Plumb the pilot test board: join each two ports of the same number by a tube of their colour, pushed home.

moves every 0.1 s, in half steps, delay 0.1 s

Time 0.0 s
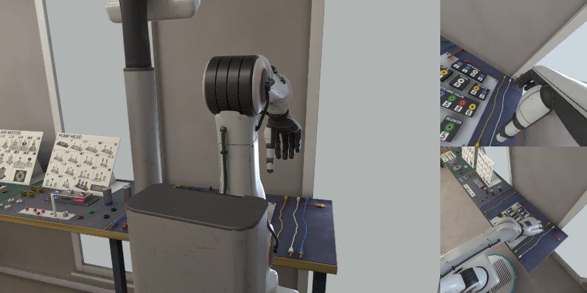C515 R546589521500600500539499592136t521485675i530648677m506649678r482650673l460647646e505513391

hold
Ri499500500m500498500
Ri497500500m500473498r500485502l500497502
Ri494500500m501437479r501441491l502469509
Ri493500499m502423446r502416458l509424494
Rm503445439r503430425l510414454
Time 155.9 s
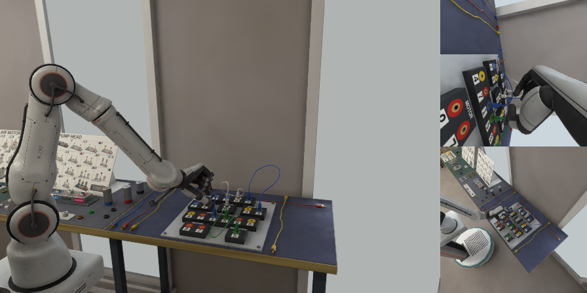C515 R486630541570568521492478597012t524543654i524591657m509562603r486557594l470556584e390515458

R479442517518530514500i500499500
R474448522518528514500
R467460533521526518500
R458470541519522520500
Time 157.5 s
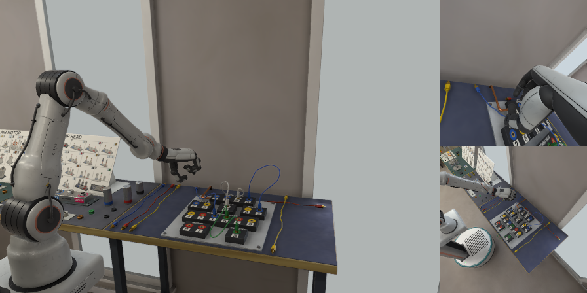C515 R463629590529593522578463550011t524544654i525590657m509561605r486557594l470556585e385519478

R506530562513528522500
R506532558513528522500
R509532555511526522500
R508532552511526522500
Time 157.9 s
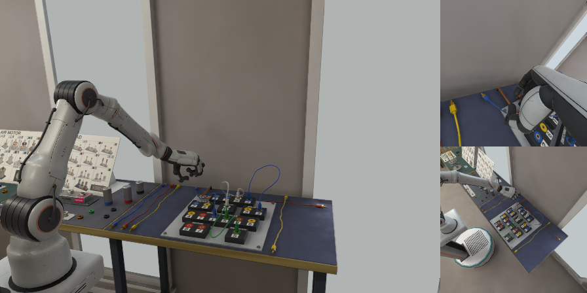C515 R464637604518595526592475530011t524544654i525590657m509561605r486557594l470556585e389527492

R510534549512528524500
R511538545511526522500
R511538537508520519500
R508538525508516515500
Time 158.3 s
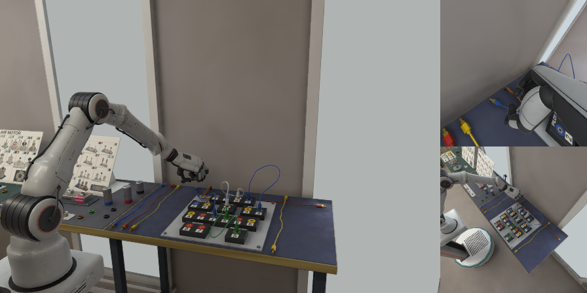C515 R465645615507595531599490509011t524544654i525590657m509561605r486557594l470556585e393537503

R505522511
R502506501502502501500
hold
hold
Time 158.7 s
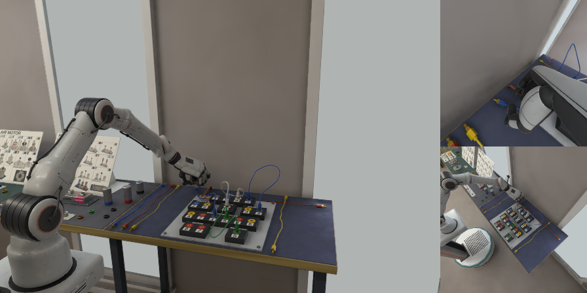C515 R466649618504594533600495504011t524544654i525590657m509561605r486557594l470556585e395542508

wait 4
R500496498
hold
hold
hold
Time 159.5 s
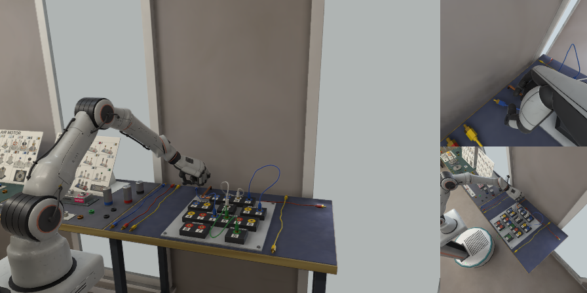C515 R466649618504594533600495504011t524544654i525590657m509561605r486557594l470556585e395542508

R500508508500502500500
R500518518
R498526525500502500500
R498526527
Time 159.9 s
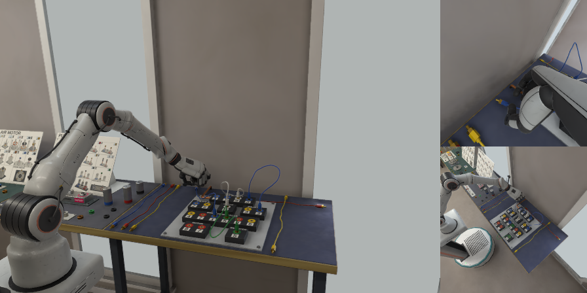C515 R466652621504595532600495503011t524544654i525590657m509561605r486557594l470556585e396544510

R499526521500502500500
R501526514
R500520508
R499514504
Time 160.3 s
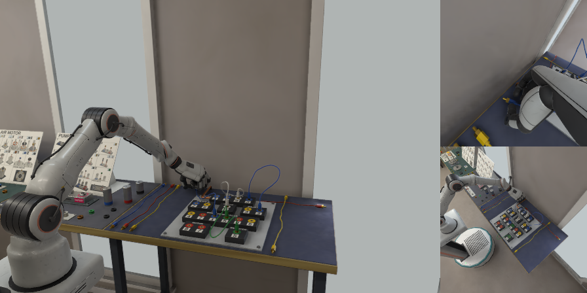C515 R466658625504595532600495502011t524544654i525590657m509561605r486557594l470556585e397551515

R500508500
hold
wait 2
R500500498t500504500i501495500
R500502498
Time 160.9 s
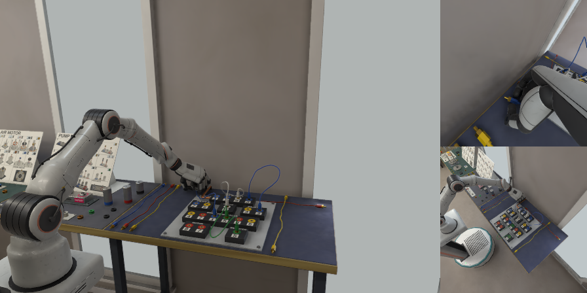C515 R466660626504595532600495502011t524543654i525590657m509561605r486557594l470556585e397552516

Ri501495500
Rt500503500i501495500
Ri500495500
Rt500503500i500495500
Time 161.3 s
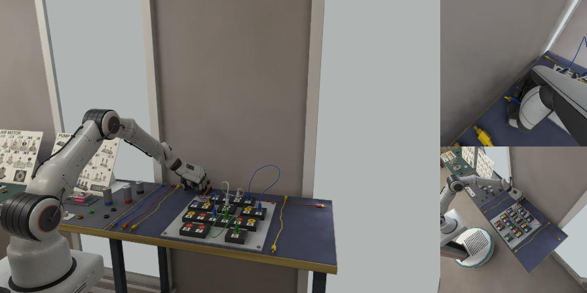C515 R466660626504595532600495502005t525547654i526585657m509561605r486557594l470556585e397552516

Rt499503500i500495499
Rt499504500i500494499
Rt499500500i500498500
Rt500503498i500497498m500500499r500500499l501500499
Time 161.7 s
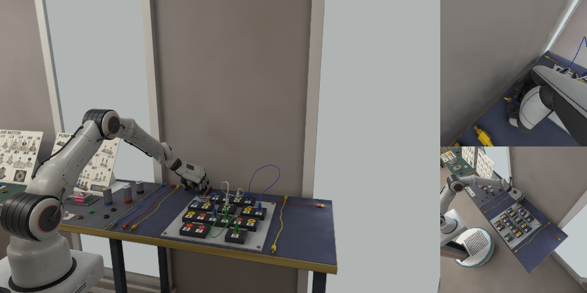C515 R466660626504595532600495502001t525549655i526580657m509561605r486557594l470556585e397552516

Rt500504498i501496497m500500498r500500498l501500498
Ri501496498m500501497r500500497
Rl500500498
hold
Rt500504499m500500499
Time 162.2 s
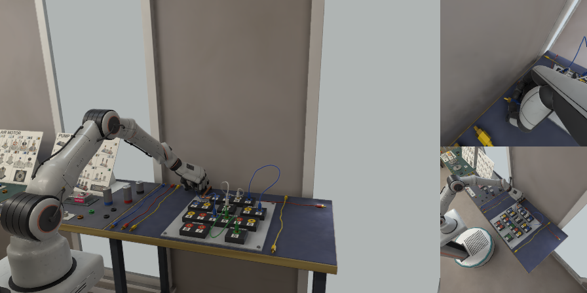C515 R466660626504595532600495502000t525549654i526578656m509562602r486557591l470556582e397552516

hold
R500498498
R501484494498500499500r500501499
R504470489493498496500
R510458483484492493500t500504499i500497499m500500499l500500499
R514458482473488490500t500505498i500496498m500500497r499500497l500501498
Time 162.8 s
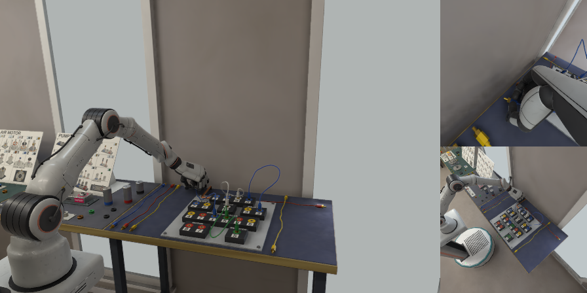C515 R467657625505595530600494502000t525550654i526578656m509562602r486558590l470556582e396551515

R519464483468486487500t501505498i501495498m500500496r499501496l500501497
R519472485468486487500t501506498i501494498m500500496l501501497
R521474483466486485500i501494497m500500496r500501497l501501497
R521472483466486485500t501508497i501493497m500500496r500501497l501501497
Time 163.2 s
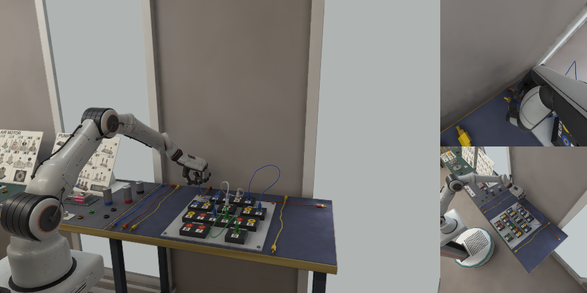C515 R471650620511599510598487514000t525550654i526578657m509562598r486558587l469557579e396551515

R523468482466486485500t501509496i502492496m500501496r500501497l500501497
R526466479466486485500m500501497r500501497l500501497
R527462475466486487500t501510496i502491495m500501497r500501497
R530460472466486487500i501490495r500501498
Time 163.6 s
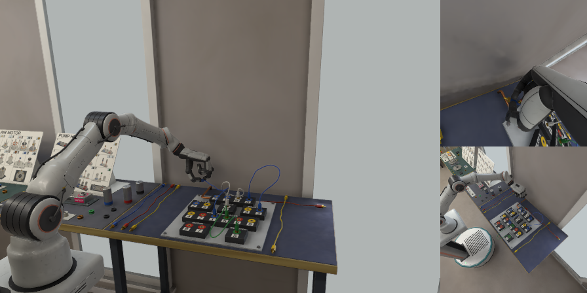C515 R476643615522597486594483529000t525551654i527578657m509563593r486559583l469559575e397555518

R534462469466486487500t501511495
R535468467466486487500i502489494
R539474464466486487500t501512495m500500501
R540482462464488488500t501512494i502488493
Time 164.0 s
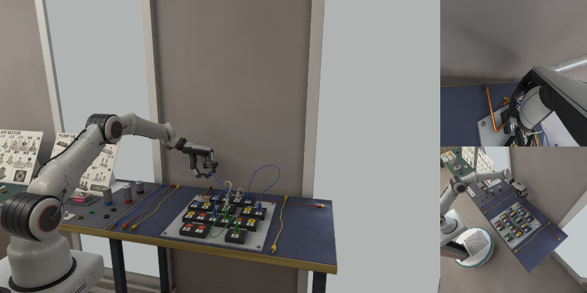C515 R484635608533588465589484543000t525551655i526578657m509564591r486560581l469559574e398557518

R540492462464488488500t501513494i501487493r500500501
R538498460466488487500i502487492
R535500459466488487500t502514493i503486492r499500500
R532500462465488490500
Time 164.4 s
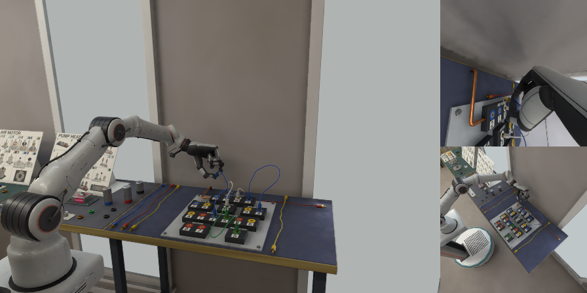C515 R493632599544573447583490555000t525551655i526578657m509564592r486560582l469559574e400559519

R530506462465488490500
R530508460466488487500t502516492i503485491m500500499r500501499
R531518458466486487500
R530526460469488489500t501515493i499485491m500500498r500501498l500500499
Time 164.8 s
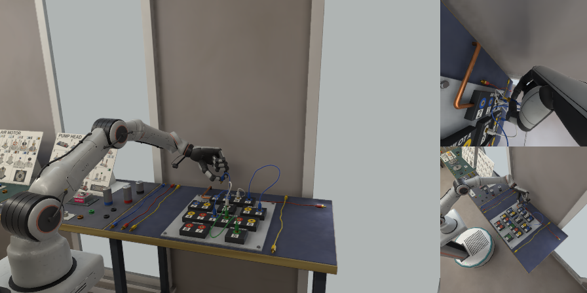C515 R501632590554553435577499563000t526551655i530577658m509564592r485560581l469559574e402561519

R522534470475492491500t503516491i493486491
R512534481486494495500t505515492i496486492m500500498r500501498l500501499
R505522488495496497500t504510495i499489494m500501498l500501499
Rt504508496i494493495
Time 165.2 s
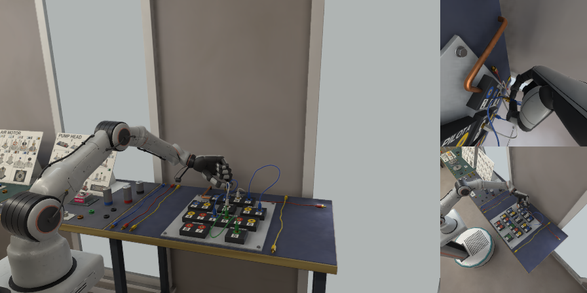C515 R506638584562537431573507568000t524551655i534576657m509564589r486561580l468559573e404563520

Rt504509496
Rt503509496i501493496m500500501
hold
hold
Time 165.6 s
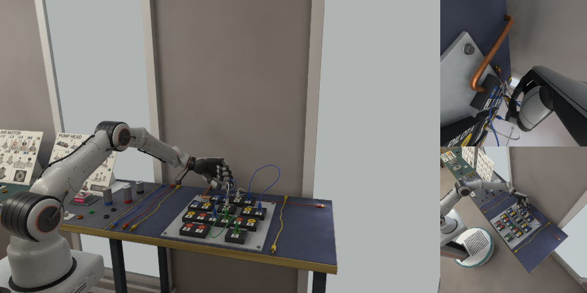C515 R507639583562537431572506569000t526551655i526577657m509565588r486561579l468560572e404563519

hold
hold
hold
R496502507
R489504515
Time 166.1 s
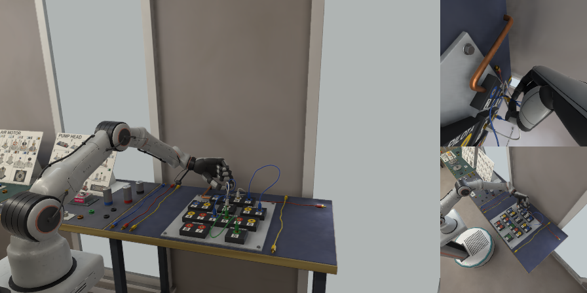C515 R507639583562537431572506569000t526551655i526577657m509564589r486561579l468560572e404563519

R484510520
R486512520
R490518511
R498516500
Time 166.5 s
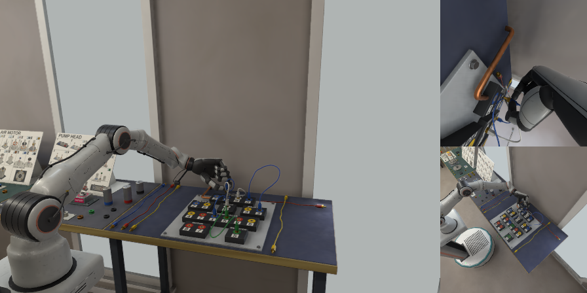C515 R504642587562537431573507569000t526551655i526577657m509564589r486561579l468560572e403568522

R504510489
R510500483
R512496481
R510498481
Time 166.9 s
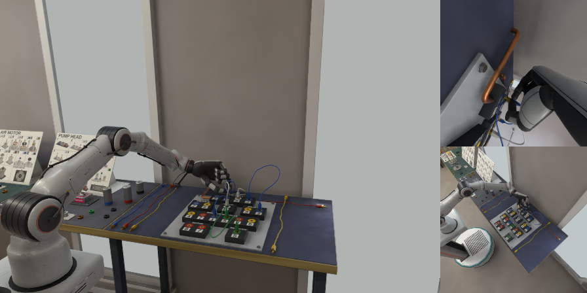C515 R505644586562537431572506569000t526551655i526577657m509564589r486561579l468560572e404568522

R505498488
hold
R500498498
hold
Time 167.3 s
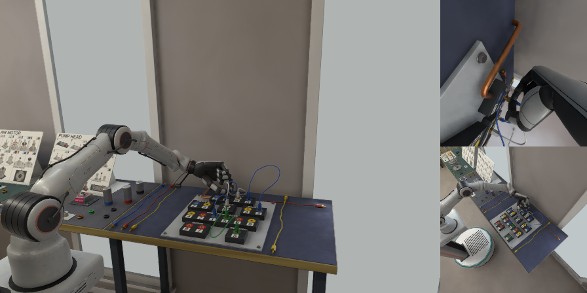C515 R506644584562537431572506569000t526551655i526577657m509564589r486561579l468560572e404567521

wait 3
R500498498496500501500
R502498500492500500500t500509495
R502500500492500500500
R500504498
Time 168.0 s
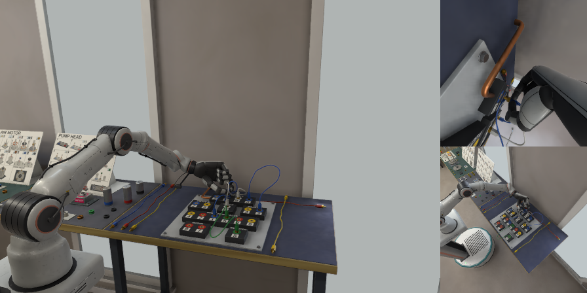C515 R507644584562534430572509568000t526551655i526577657m509564589r486561579l468560572e404568521

R498506499
R498504499
hold
Rt502510495i502491496
